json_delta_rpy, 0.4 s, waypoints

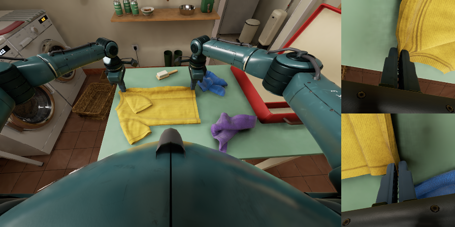R 598 -113 41, 0 1 -100, 100 6 0, 4. L 580 239 41, 0 1 -100, -100 -5 0, 4. Base. Head 0 54. Camera 102 0 496, 58 0 -81, 0 -100 0

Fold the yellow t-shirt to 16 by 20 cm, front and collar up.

{"right": {"position": {"x": 17.3, "y": 0.3, "z": -15.6}, "rotation": {"roll": -0.1, "pitch": -0.2, "yaw": 0.0}}, "left": {"position": {"x": 18.2, "y": 1.8, "z": -15.0}, "rotation": {"roll": 0.1, "pitch": -0.2, "yaw": 0.0}}, "base": {"forward": 0.1, "left": 0.1, "turn_left": 0.0}, "head": {"pan": 0.2, "tilt": 0.0}}
